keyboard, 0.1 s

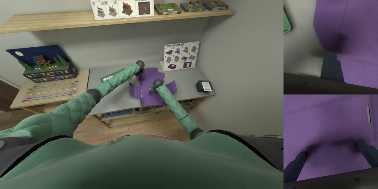R 144 872 541, 1 98 18, 100 -1 2, 109. L -18 830 720, -1 99 14, 100 0 2, 0. Base. Camera 889, 0 86 51, 100 0 0

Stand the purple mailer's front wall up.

R> f2 L> d1 f1 s6 i1
